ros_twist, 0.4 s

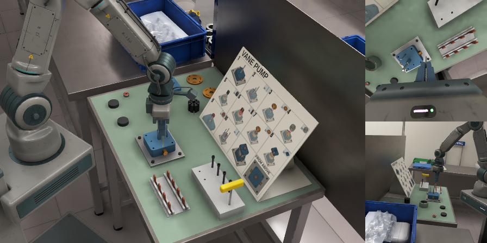R 320 -274 141, 0 0 -100, -79 -62 0, 3. Base. Camera -439 -953 1047, 60 47 -65, 63 -78 1

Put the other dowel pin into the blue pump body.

twist: {linear: {x: 0.037, y: 0.135, z: -0.007}, angular: {x: 0.01, y: 0.00, z: 0.00}}
gripper: {position: 0.000}
cmd_vel: {linear: {x: 0.000, y: 0.000}, angular: {z: 0.000}}
